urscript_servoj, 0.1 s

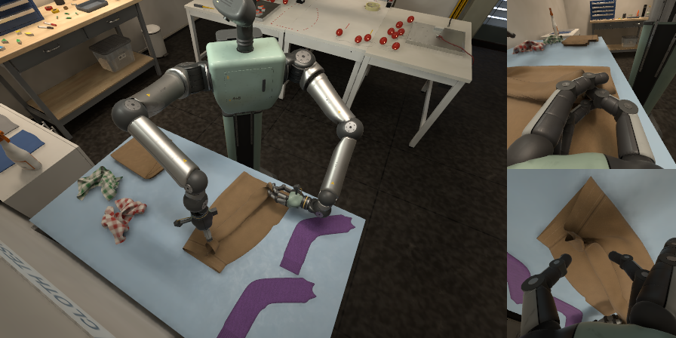R joints 108 34 -126 88 -65 16 -50, 588 -258 923, 0 -1 -100, -98 -22 1, 57, tips 0 -41 145, 23 103 129, 0 34 147, -23 102 129. L joints 73 26 -117 63 -42 83 93, 433 53 876, -64 -76 -14, -75 65 -12, 0, tips 0 0 140, 23 14 139, 0 -13 150, -23 12 140. Torso joints 748. Base. Camera 996 -150 1824, -59 12 -80, 19 98 0
servoj([1.8891, 0.5857, -2.2038, 1.5331, -1.1345, 0.2737, -0.8697]) # right
rq_move(139) # right
set_thumb([0.000, -0.041, 0.145]) # right
set_index([0.023, 0.103, 0.129]) # right
set_middle([0.000, 0.034, 0.147]) # right
set_ring([-0.023, 0.102, 0.129]) # right
servoj([1.2806, 0.4509, -2.0428, 1.1080, -0.7338, 1.4431, 1.6313]) # left
rq_move(255) # left
set_thumb([0.000, 0.000, 0.140]) # left
set_index([0.023, 0.014, 0.139]) # left
set_middle([0.000, -0.013, 0.150]) # left
set_ring([-0.023, 0.012, 0.140]) # left
set_torso([0.748])
set_base([0.000, 0.000, 0.0000])

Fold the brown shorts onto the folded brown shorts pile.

servoj([1.8610, 0.5765, -2.1824, 1.4845, -1.1477, 0.2718, -1.0369]) # right
rq_move(146) # right
set_thumb([0.000, -0.039, 0.145]) # right
set_index([0.023, 0.103, 0.128]) # right
set_ring([-0.023, 0.103, 0.129]) # right
servoj([1.2803, 0.4502, -2.0442, 1.1064, -0.7330, 1.4447, 1.6307]) # left
set_thumb([0.000, -0.014, 0.130]) # left
set_middle([0.000, 0.014, 0.138]) # left
set_ring([-0.023, 0.011, 0.139]) # left
